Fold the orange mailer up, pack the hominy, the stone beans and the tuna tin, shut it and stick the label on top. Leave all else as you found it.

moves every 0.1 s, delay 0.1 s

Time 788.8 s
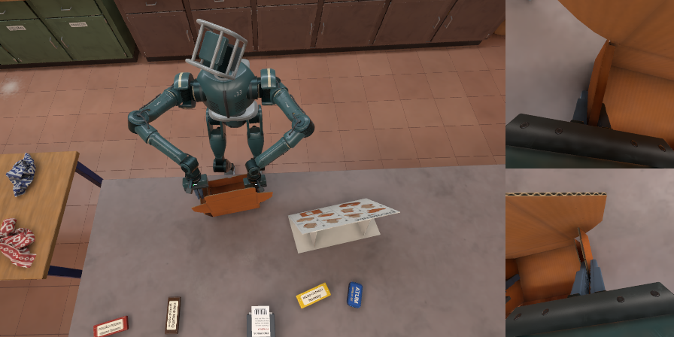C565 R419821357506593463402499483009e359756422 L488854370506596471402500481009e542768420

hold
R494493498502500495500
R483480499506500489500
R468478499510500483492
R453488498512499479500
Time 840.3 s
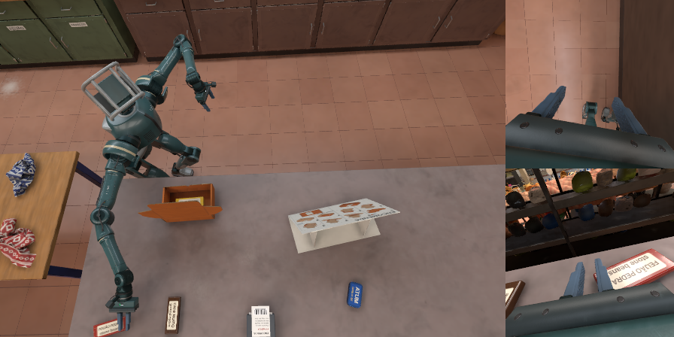C565 R342843214500539408400500500020e308814331 L421838508526597495479500402085e382791582

hold
hold
hold
R501500500500499500540
R506503498500494500540
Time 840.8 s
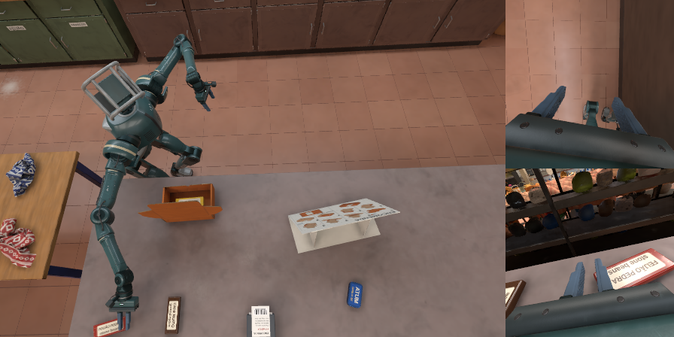C565 R342843215500539408400500500021e308814331 L421838508526596495479500402085e382791582

R511505495500490500540
R513506494500488500540
R514505495500487500540
R512504496500488500533
R510504496499490500500
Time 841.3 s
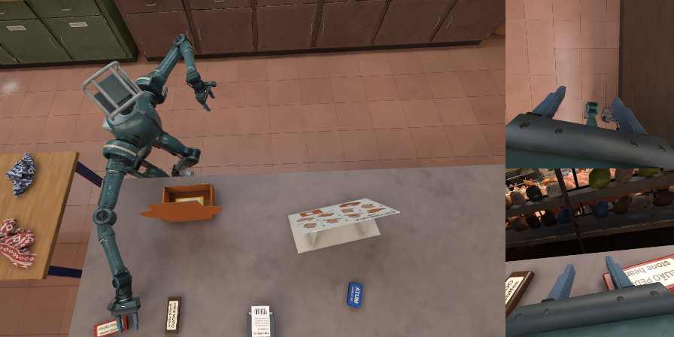C565 R347845212516539409402500482061e311815331 L421838508526596495479500402085e382791582

R507506497499492500500
R503510498
R500512499
R500511500
R499507500
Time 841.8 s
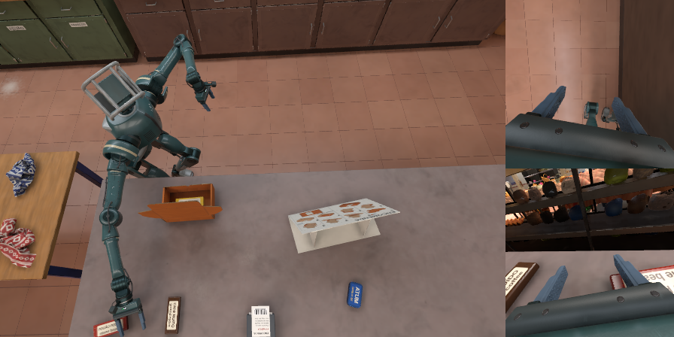C565 R351849211527537411404500471085e316819331 L421838508526596495479500402085e382791582

R499503500
hold
hold
R502502505504500500500
R503503510507500501500
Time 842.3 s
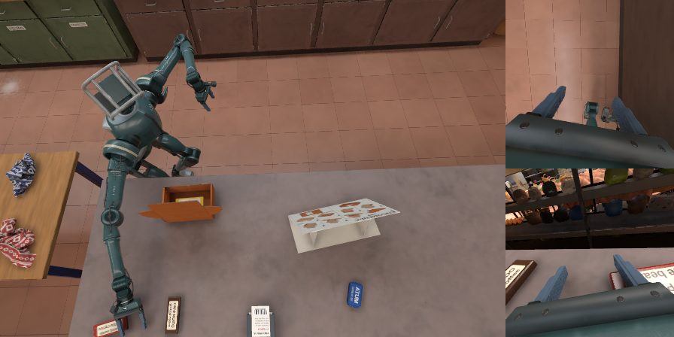C565 R351850211527538411404499471086e317820331 L421838508526596494479500402085e382791582

R502503515508501502500
R501503520509502502500
R499502523508504501500
R497501524507507501500
R494501524506508501500
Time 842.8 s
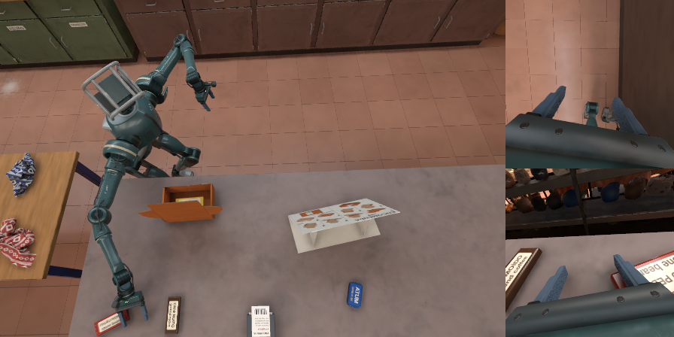C565 R350851221521551417403500475086e305813332 L421838508526596495479500402085e382791582

R490500524505509500500
R486499523503509500500
R484499521502509500500
R484500517503508500500
R486498513503507500500
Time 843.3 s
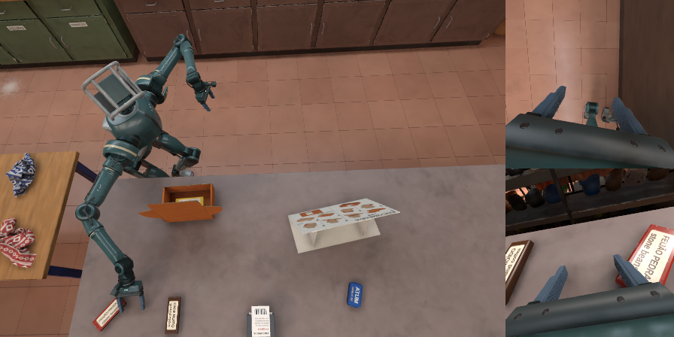C565 R343851234506558418400500493085e292808335 L421838508526596495479500402085e382791582

R494487506
R499477501500502500500
R489475500501507500500
R474477502502512500500
R465482502502514500500
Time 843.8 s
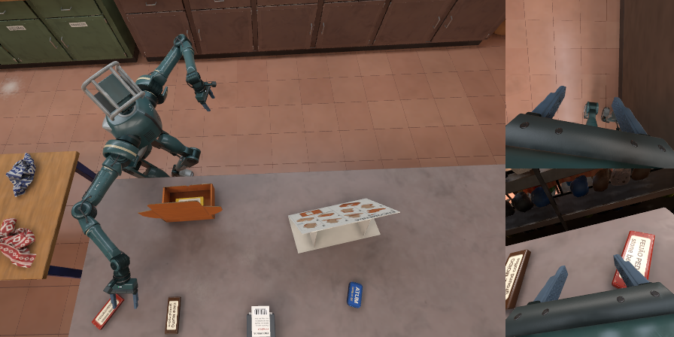C565 R338842236497560420400500503086e290806336 L421838508526596495479500402085e382791582

R463488501501514500500
R464492500501513500500
R469494500500511500500
R481497500500507500500
hold
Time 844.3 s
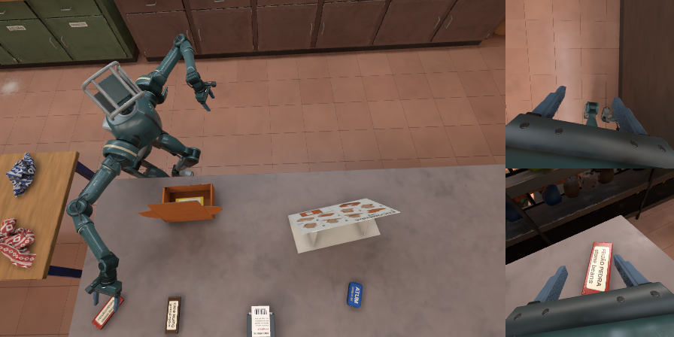C565 R319837237479561424404500527085e285804338 L421838508526596495479500402085e382791582

hold
hold
R499511503505504498511
R497523505509509496500
R494527498510511496500
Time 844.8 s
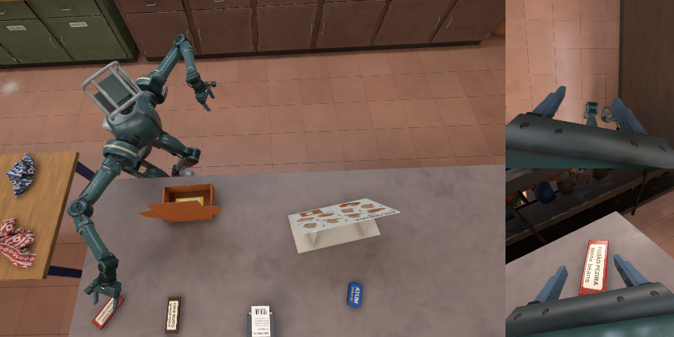C565 R318842238476567430406501533085e288805336 L421838508526596495479500402085e382791582

R492526491510510497500
R494522490506506498500
R496516492502502500500
R497508495
R499502498
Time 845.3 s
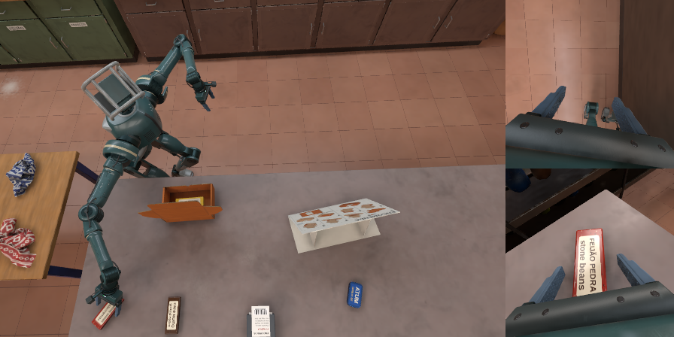C565 R316852233471574440409500542096e298809333 L421838508526596495479500402085e382791582

hold
R500500500500500500460
R500500500500500500460
R500500500500500500460
R500499500500500500460
R500500500500500500460
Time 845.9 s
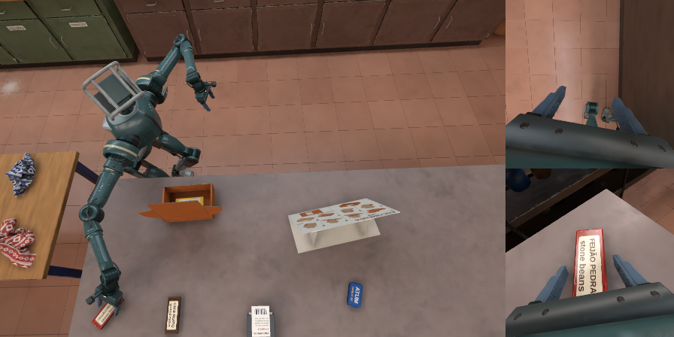C565 R316852233471574439409500542079e298809333 L421838508526596495479500402085e382791582

R500500500500500500460
R500500500500500500460
R500500500500500500490
R500500500500500500490
R500500500500500500490
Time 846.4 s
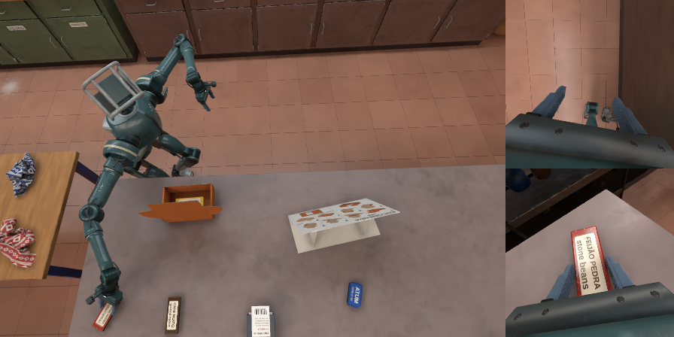C565 R316852233471574440409500542058e298809333 L421838508526596495479500402085e382791582

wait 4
R499500500
hold
hold
hold
R500501515509498496505
R501502531517496493500
R501503537521495492505
R502503536522495492500e489499504
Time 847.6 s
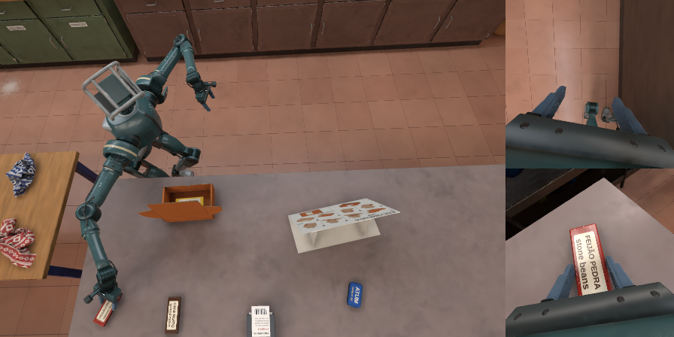C565 R315852240477582448408499539058e293807334 L421838508526596495479500402085e382791582

R502503536522494492500e491501503
R501502535520494492500e490500504
R500496524512497495500
R500487514505497499500
R499474519501486500500
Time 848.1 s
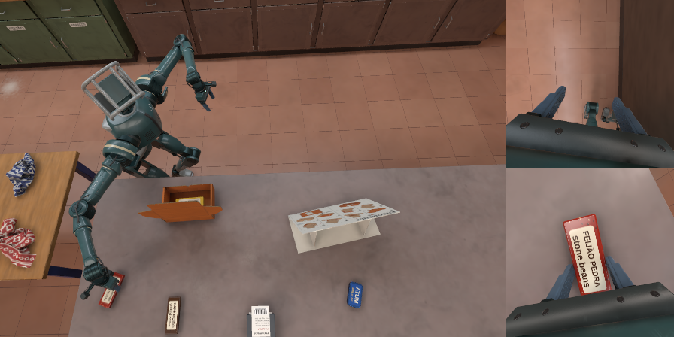C565 R316852258493597477405500530058e287806337 L421838508526596495479500402085e382791582

R497467527500477500500
R496476520500483500500
R499492507
R501500500
hold
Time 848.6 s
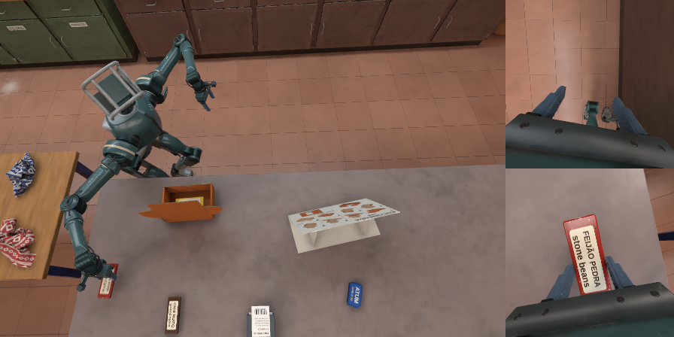C565 R315841267499597477400500506058e278803341 L421838508526596495479500402085e382791582

hold
hold
B499502500
B498508500
B496516500
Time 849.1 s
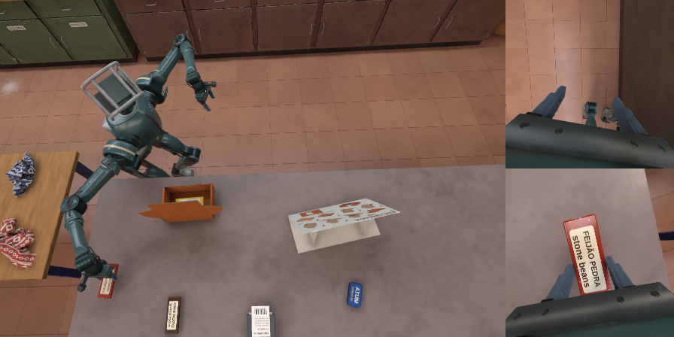C565 R315841267499597478400500506058e278803342 L421838508526596495479500402085e382791582

B493523500
B492528500
B491530500
B492529500
B493525500
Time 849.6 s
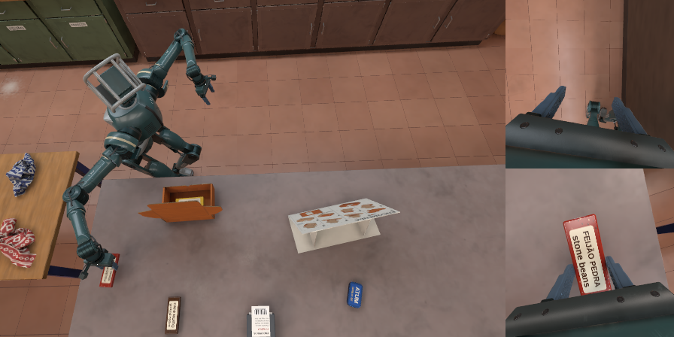C565 R314841282499597477400500506058e277803358 L419838523526597495479500402085e381791598

B494519500
B496511500
hold
hold
hold
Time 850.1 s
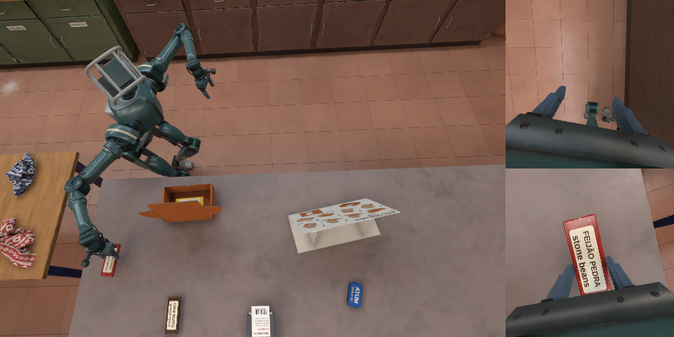C565 R313841289499597477400500506058e276803364 L419838530526596494479500402085e380791604

hold
hold
hold
R502492527502484501500
R505484554505467502500
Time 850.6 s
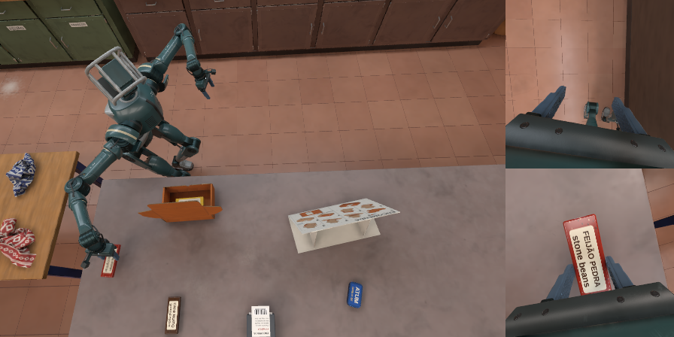C565 R313841289499597478400500506058e276803364 L419838530526596495479500402085e380791604

R507481565505461502500e467498525
R512484564505461501500e474503521
R516486563504460501500e478496521
R519486564503460500500e482494519
R523487565503460499500
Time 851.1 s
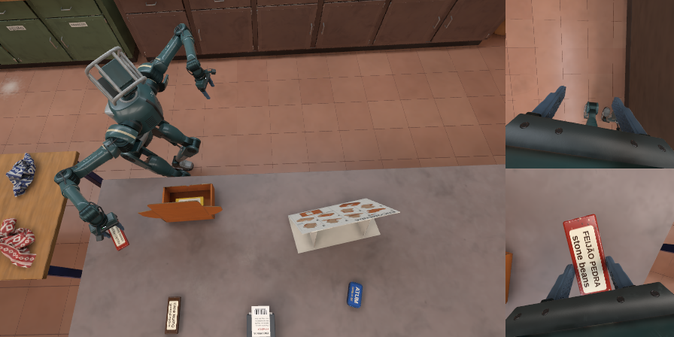C565 R319832325509599487425499434058e258801378 L419838530526596495479500402085e380791604

R527488562502459498500e493495509
R532489559501459497500
R537490558500461496500
R543491553500467496500
R548491547500475497500
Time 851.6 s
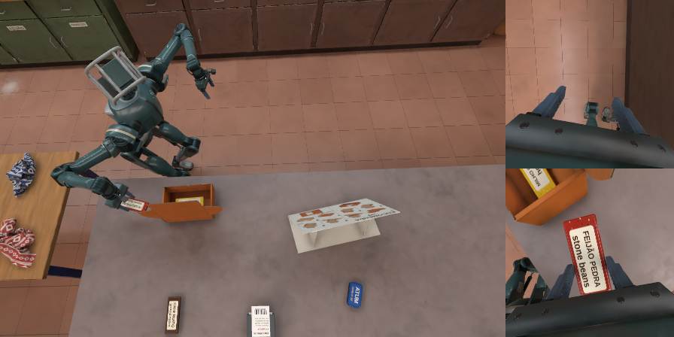C565 R333827355519598497483500401058e258801378 L419838530526596495479500402085e380791604

R554491538500486497500
R559492528e562505458
R562494515
R563496502
R560498489501500499500
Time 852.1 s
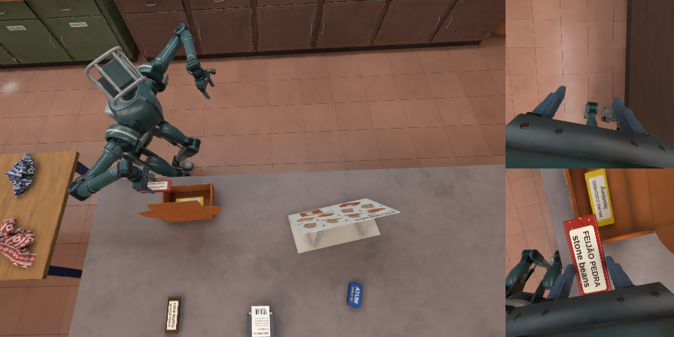C565 R366822373522598501507499400058e296806356 L419838530526596495479500402085e380791604

R556500480e567525489
R551506474e554517497
R545513473e536508500
R528528480e507502500
R512541489
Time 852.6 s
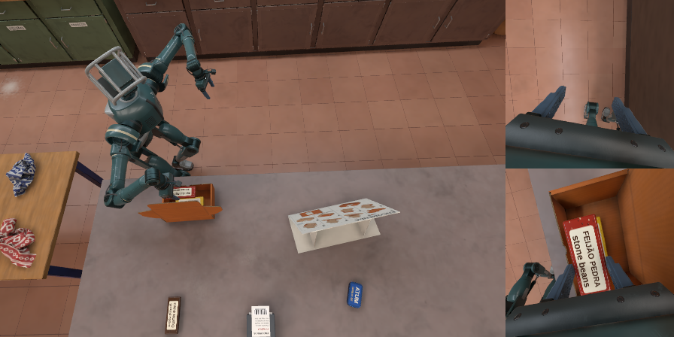C565 R394826362522598502507500400058e320815354 L419838530526597495479500402085e380791604

R503545495
R500541498
R499528499500500500500
R499516499500500500516
R499507500
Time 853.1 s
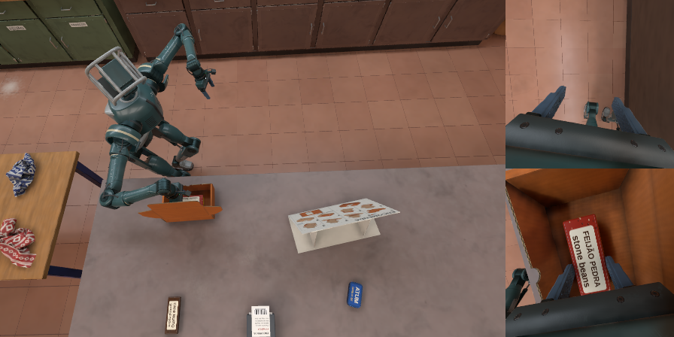C565 R396845360522597501507500400058e313816354 L419838530526596495479500402085e380791604

R499503500
hold
R500500500
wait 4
R501500499
hold
hold
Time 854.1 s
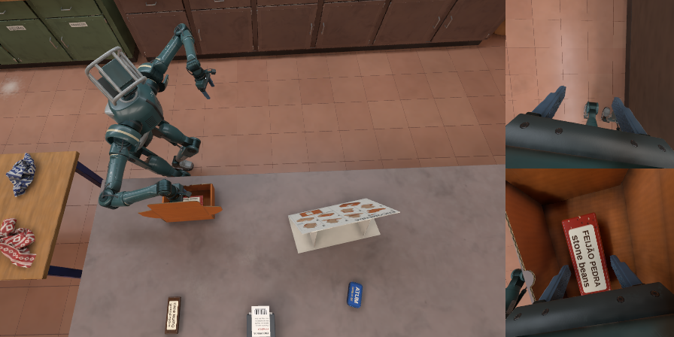C565 R396847360522597501507500400074e312816354 L419838530526596495479500402085e380791604

hold
R499481501 L505496528500493501525
R498463502 L510493557500486501500
R498456504 L510492569500484501500
R500459506500501500511 L509491567500484501500
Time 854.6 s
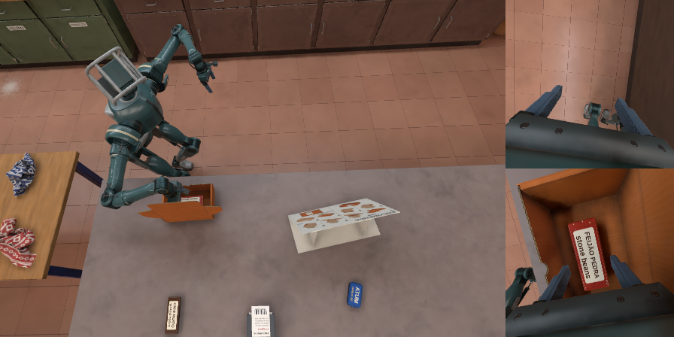C565 R395834360523597501507500400074e317815354 L422835550525597499496500400107e369800613

R503463522500505498500 L508490566500484501500
R504468542499508495500 L505490568501484500500
R502478555499509493500e514492501 L503489569501483500500
R499489561500509493500e513491501 L501488569501483500500
R497497562500509493500e515490502 L498488568501484500500e489510503
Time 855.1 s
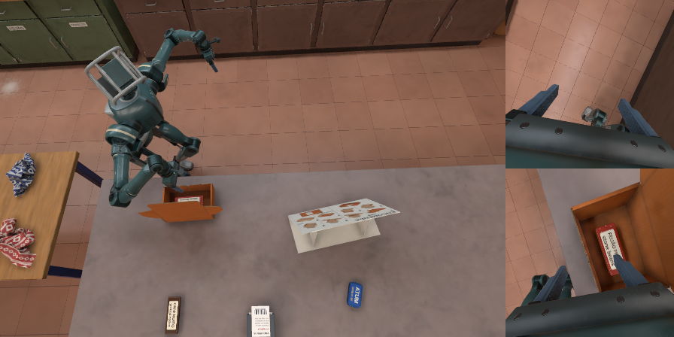C565 R395820383531595496493498400085e326812355 L424829587524597506526500404110e354811619

R497500560501508494500e520489504 L496489566501484500500e487515502
R497501549501506495500e518488504 L494489557501486499500
R497503538501505496500e516490504 L493490549502488499500
R498503531501504497500e514489505 L493489546502488499500e490498502
R499502519501502498500e508493503 L491488549501488498500e486492503
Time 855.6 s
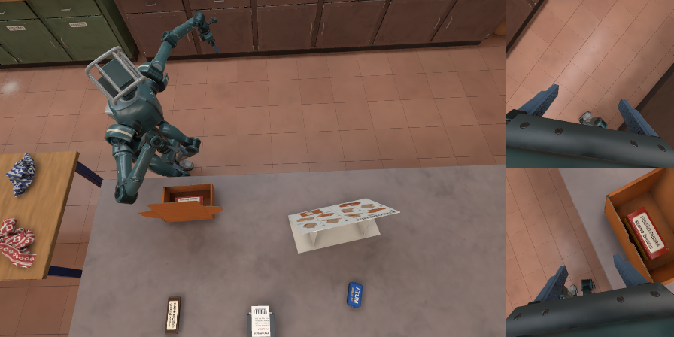C565 R394820406539592492481499402085e335807356 L420824615522597512548500412110e350816620

L487488554501487498500e487492503
Re498500500 L482485558501485498500e488492502
Re499501500 L479484560501485498500e490490501
Re500502500 L475484560502488499500e492490501
Re500501500 L472483559502493499500e494489500
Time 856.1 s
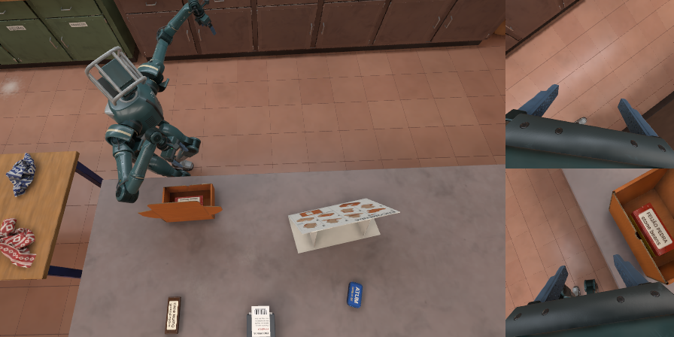C565 R393821409540591492480500402085e337806357 L410817646521596519569499428110e343812621

L479488541e497491500
L492495516
R500500500 L500499503
hold
L500500500500500500500
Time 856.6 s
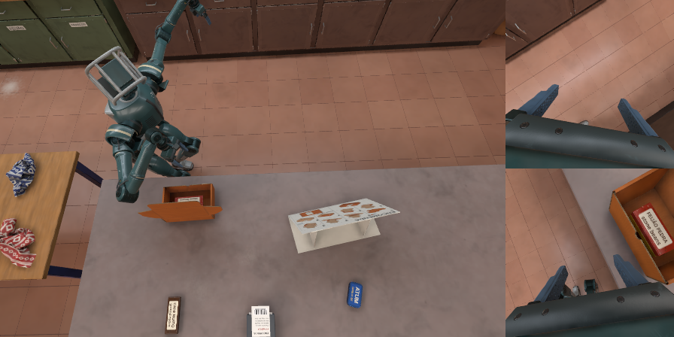C565 R393821409540591492480500402085e337806357 L403812660521596521572500430110e341808621

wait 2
B501501498
B503504495
B506506492
B508508489
B509511486
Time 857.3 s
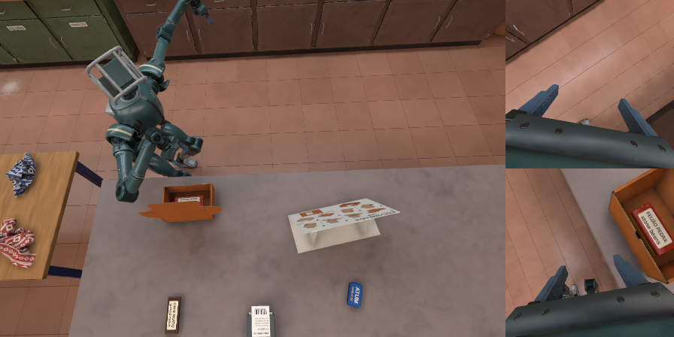C565 R394820409540591491478500402085e336806359 L408812660521596521570500429110e347808622

B511513484
B513515481
B515517478
B516520475
B518522473
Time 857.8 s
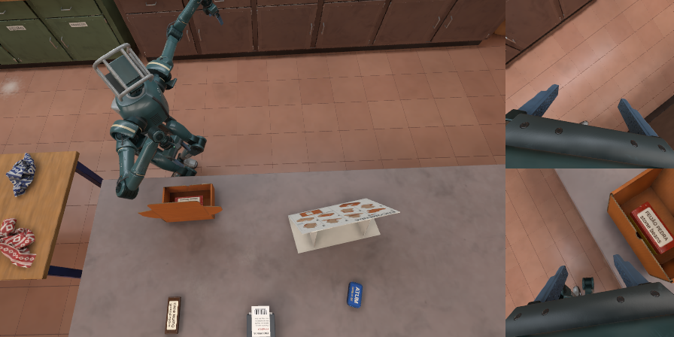C565 R396821410539591489472500404085e336806363 L426812659522596519566500425110e362808625

B520523470
B522524468
B523526466
B525528464
B526530461
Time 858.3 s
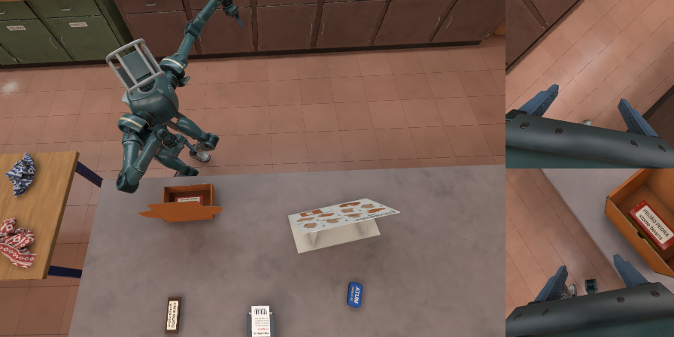C565 R400821411538591484461500408085e335806371 L460812654524596517557500418110e391808628

B528531459
B529532458
B530533457
B530534456
B532535454
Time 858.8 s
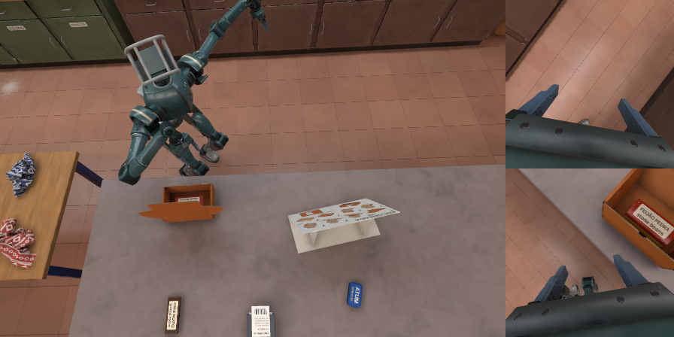C565 R406821411535591478447500415085e335806382 L503812642527596512543500410110e432808627

B533536453
B533537452
B533537451
B534538450
B534538450
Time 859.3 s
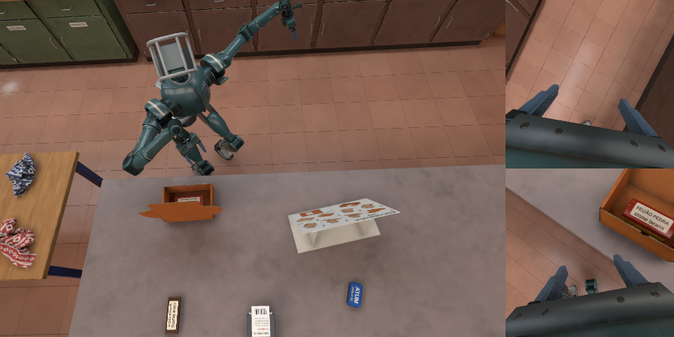C565 R413820410530591472432500426085e337806395 L551812620528596507525500403110e478808618

B534538450
B535538450
B535538451
B534537451
B533537451
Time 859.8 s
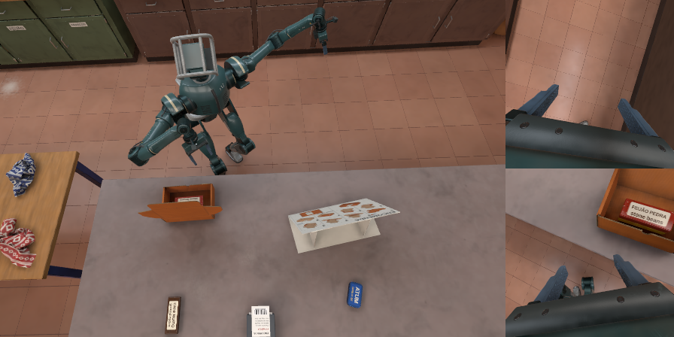C565 R420821408524591467419500441085e343806408 L595812587529596502506500400110e523808600

B533537452
B533536453
B532535454
B531534455
B530533456
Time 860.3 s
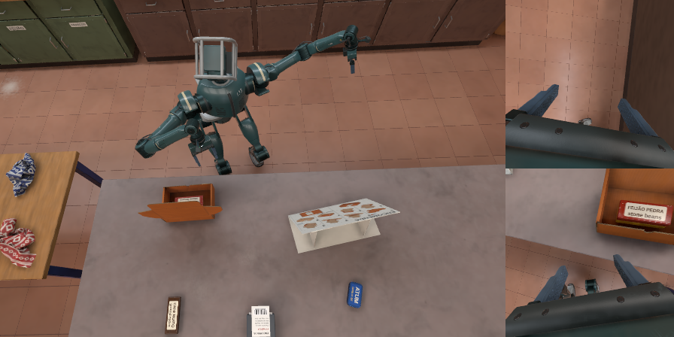C565 R426821405518591463410500457085e350806419 L631813548529596496488500401110e563808574

B528532458
B527531460
B526530462
B525528463
B524527465
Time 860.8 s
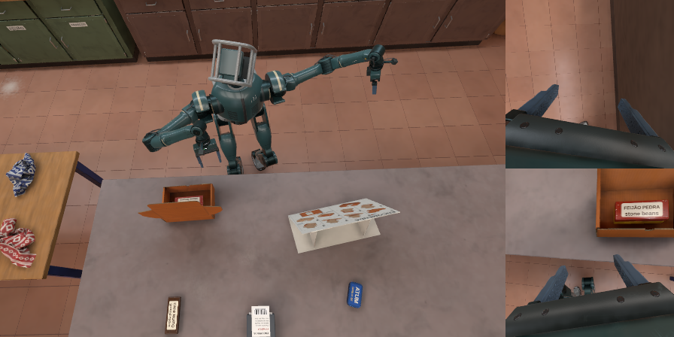C565 R430821401511591461404500473085e359806428 L658812507528596491471500404110e597808541

B522525468
B520523470
B518521473
B517519475
B515517478
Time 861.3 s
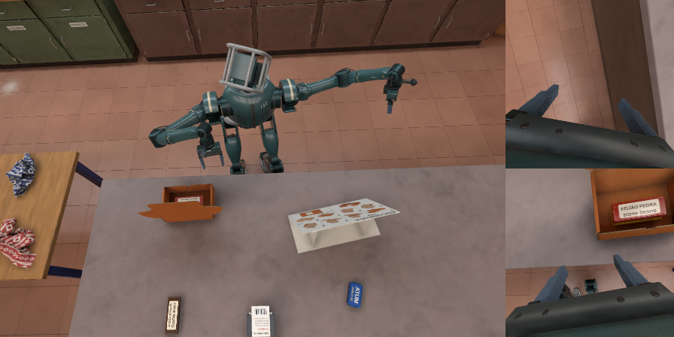C565 R433821398506591460401500484085e365806433 L671812476527596488460500408110e615808518

B513515480
B511513483
B509511486
B507509489
B505507492
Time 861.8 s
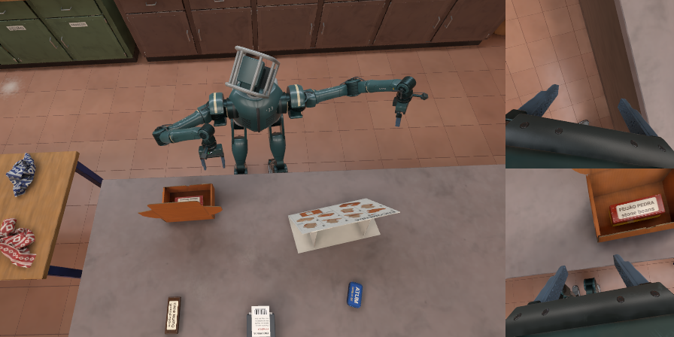C565 R435821396504591459400500491085e368806435 L677812459526596487454500411110e622808507

B503504495
hold
B500501499
B499503497
B497506493
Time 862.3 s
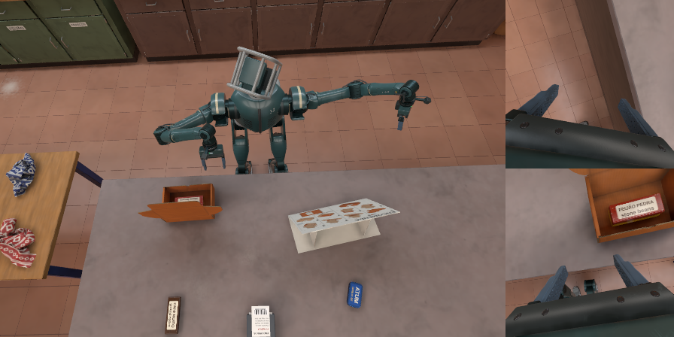C565 R435821396503591459400500492085e370806436 L679812454526596486453500412110e624808503

B496508490
B495510488
B493512486
B492515483
B491517480
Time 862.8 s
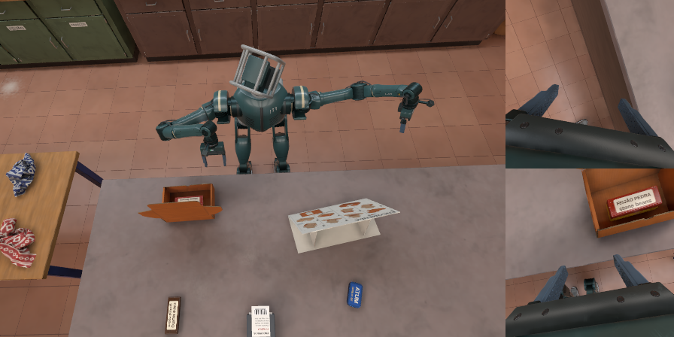C565 R435821401502591459400500496085e372806444 L681812450525596485449500414110e629808501

B490519478
B489521476
B488523473
B487525470
B487526468
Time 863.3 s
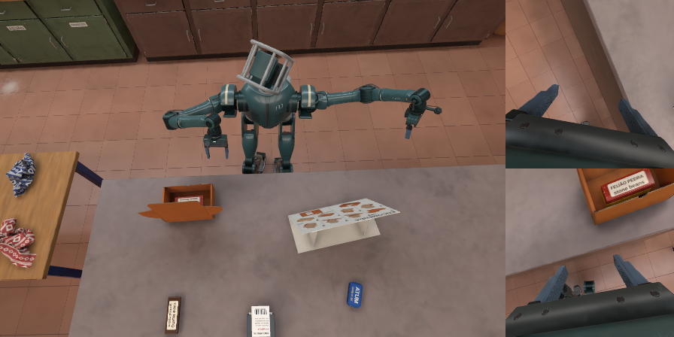C565 R438821412498591459400500505085e378806461 L687812439524596483442500419110e640808495

B486528467
B484530465
B484532463
B483533461
B483534460
